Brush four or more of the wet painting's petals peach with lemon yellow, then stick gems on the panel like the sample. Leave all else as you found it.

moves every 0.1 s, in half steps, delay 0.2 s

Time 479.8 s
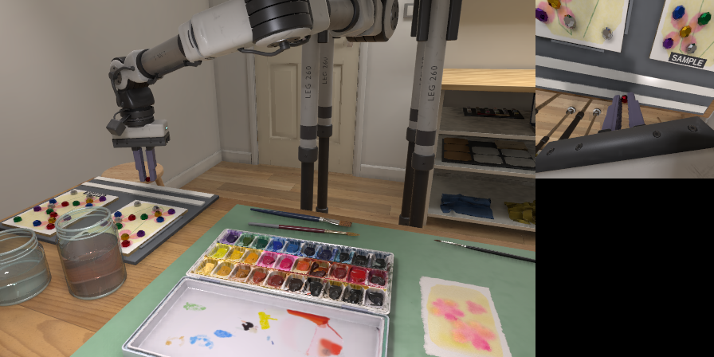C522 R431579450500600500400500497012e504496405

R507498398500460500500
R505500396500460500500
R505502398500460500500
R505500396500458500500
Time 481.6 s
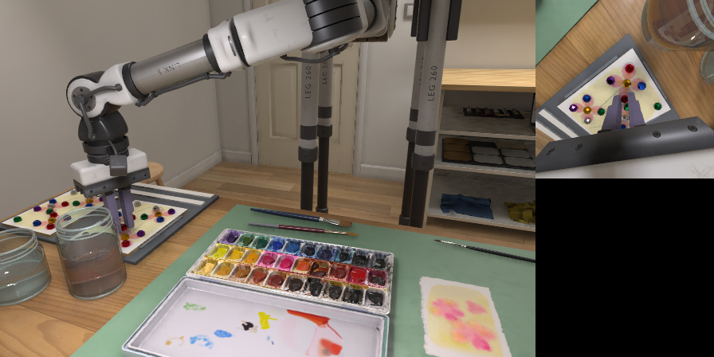C522 R434582400500600500428500431012e521498396

R502506500
hold
R500504500
R500504500
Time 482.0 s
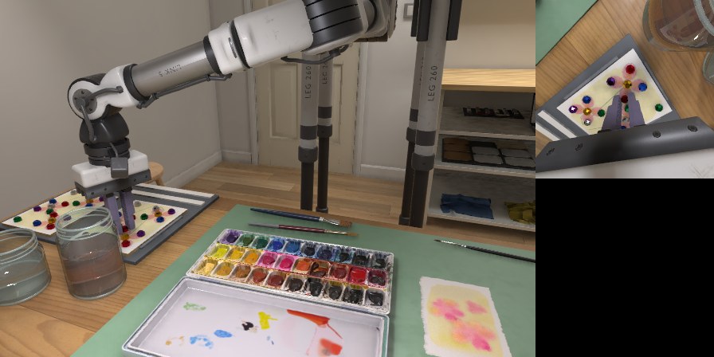C522 R434583400500600500428500431012e521498396

R500500500
hold
hold
hold
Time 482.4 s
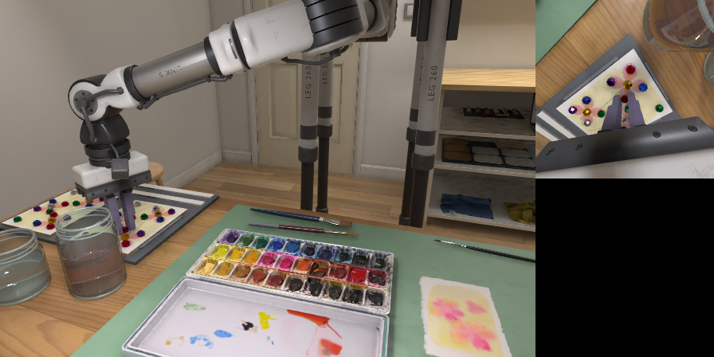C522 R434583400500600500428500431012e521498396

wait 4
R500502500
hold
hold
R500502500500500500510
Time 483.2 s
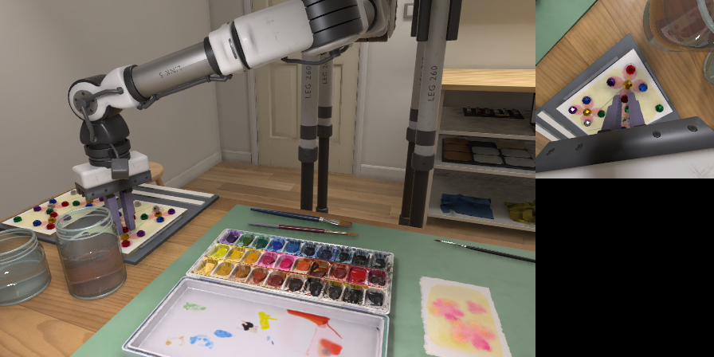C522 R434583400500600500428500431012e521498396

R500502500500500500508
hold
hold
hold
